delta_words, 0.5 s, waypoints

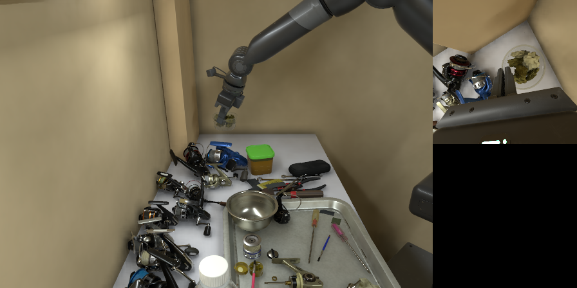R -4 408 1065, -32 91 28, 40 -14 91, 4. Camera 1295, -2 43 90, 100 5 0

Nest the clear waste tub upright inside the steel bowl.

R right 18 up 49 near 102 ccw 8 close 4
